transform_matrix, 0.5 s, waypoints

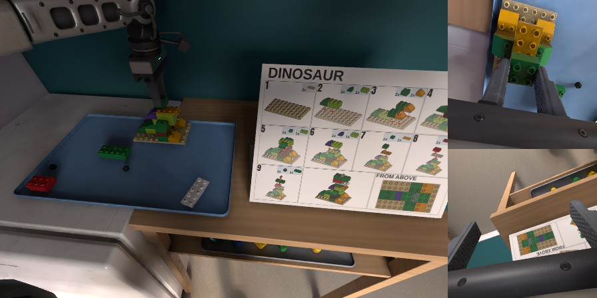R 267 -302 233, 0 0 -100, 0 100 0, 110. L 544 315 132, 0 0 -100, -98 -17 0, 30. Base. Head 15 46. Camera 118 21 433, 67 18 -72, 26 -97 0
right matrix: -1.000 0.001 0.001 0.267 0.001 1.000 0.000 -0.302 -0.001 0.000 -1.000 0.233; gripper: 0.110
left matrix: 0.174 -0.985 -0.003 0.544 -0.985 -0.174 -0.001 0.315 0.001 0.003 -1.000 0.132; gripper: 0.030
base: 0.000 0.000 0.000
head: 0.260 0.801

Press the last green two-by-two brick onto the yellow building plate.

left matrix: 0.170 -0.985 0.000 0.544 -0.985 -0.170 -0.001 0.316 0.001 0.000 -1.000 0.127; gripper: 0.020
